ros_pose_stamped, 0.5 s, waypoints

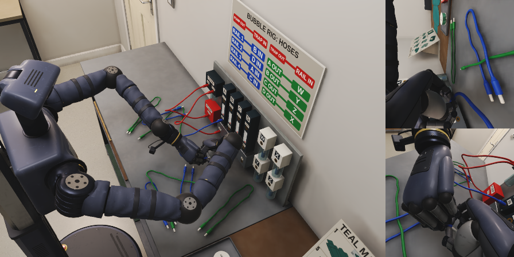R 593 -153 68, -15 2 -99, 14 99 0, 0, tips 19 36 106, 19 56 108, 7 45 63, -10 43 56, -22 42 51. L 571 -150 83, 73 -12 -67, 16 99 0, 0, tips 16 -36 124, 16 -57 126, 7 -45 64, -10 -42 57, -22 -41 52. Base. Camera 48 -873 1157, 39 59 -71, 84 -55 0
right_pose: {position: {x: 0.5927, y: -0.1532, z: 0.0684}, orientation: {x: -0.071, y: -0.994, z: -0.007, w: 0.077}}
right_gripper: {position: 0.0000}
right_thumb: {thumb_x: 0.0186, thumb_y: 0.0360, thumb_z: 0.1062}
right_index: {index_x: 0.0186, index_y: 0.0557, index_z: 0.1078}
right_middle: {middle_x: 0.0066, middle_y: 0.0446, middle_z: 0.0631}
right_ring: {ring_x: -0.0104, ring_y: 0.0430, ring_z: 0.0559}
right_little: {little_x: -0.0220, little_y: 0.0422, little_z: 0.0511}
left_pose: {position: {x: 0.5713, y: -0.1501, z: 0.0832}, orientation: {x: 0.076, y: 0.910, z: -0.034, w: 0.406}}
left_gripper: {position: 0.0000}
left_thumb: {thumb_x: 0.0155, thumb_y: -0.0362, thumb_z: 0.1240}
left_index: {index_x: 0.0157, index_y: -0.0572, index_z: 0.1257}
left_middle: {middle_x: 0.0067, middle_y: -0.0450, middle_z: 0.0641}
left_ring: {ring_x: -0.0104, ring_y: -0.0421, ring_z: 0.0570}
left_little: {little_x: -0.0218, little_y: -0.0412, little_z: 0.0522}
base: {forward: 0.0000, left: 0.0000, turn_left: 0.000}

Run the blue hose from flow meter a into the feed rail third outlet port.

right_pose: {position: {x: 0.5925, y: -0.1536, z: 0.0683}, orientation: {x: -0.070, y: -0.995, z: -0.007, w: 0.077}}
right_thumb: {thumb_x: 0.0178, thumb_y: 0.0474, thumb_z: 0.1009}
right_index: {index_x: 0.0221, index_y: 0.0412, index_z: 0.0973}
right_middle: {middle_x: 0.0066, middle_y: 0.0447, middle_z: 0.0631}
right_ring: {ring_x: -0.0107, ring_y: 0.0434, ring_z: 0.0562}
right_little: {little_x: -0.0216, little_y: 0.0417, little_z: 0.0508}
left_pose: {position: {x: 0.5716, y: -0.1497, z: 0.0833}, orientation: {x: 0.075, y: 0.910, z: -0.033, w: 0.406}}
left_thumb: {thumb_x: 0.0185, thumb_y: -0.0618, thumb_z: 0.1124}
left_index: {index_x: 0.0217, index_y: -0.0296, index_z: 0.1121}
left_middle: {middle_x: 0.0067, middle_y: -0.0450, middle_z: 0.0631}
left_ring: {ring_x: -0.0106, ring_y: -0.0422, ring_z: 0.0567}
left_little: {little_x: -0.0217, little_y: -0.0412, little_z: 0.0513}
